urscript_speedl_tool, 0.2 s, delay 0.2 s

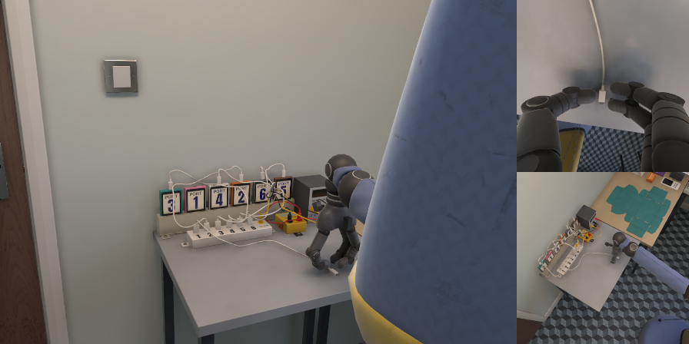R 214 586 1015, 0 100 -1, 86 1 52, 18, tips 0 -21 159, 15 20 160, -15 19 160. Base. Camera 602, 1 31 95, 100 -4 0

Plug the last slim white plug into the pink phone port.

speedl(in_tool([0.002, 0.000, 0.022, 0.00, 0.00, 0.00]), a=5)
rq_move(225)
set_thumb([0.000, 0.000, 0.000])
set_index([0.000, 0.000, 0.000])
set_middle([0.000, 0.000, 0.000])
set_base([0.000, 0.000, 0.00])
